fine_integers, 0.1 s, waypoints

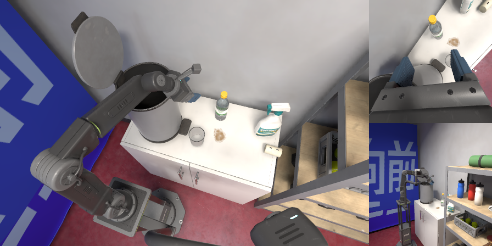R 452 -166 383, 53 -38 -75, -68 -73 -11, 73. Camera 43 -334 973, 41 21 -89, 32 -94 -8
45228,-16622,38255,25854,-10800,10242,7254

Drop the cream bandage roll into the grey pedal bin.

44812,-21576,35559,25187,-11882,9622,7254
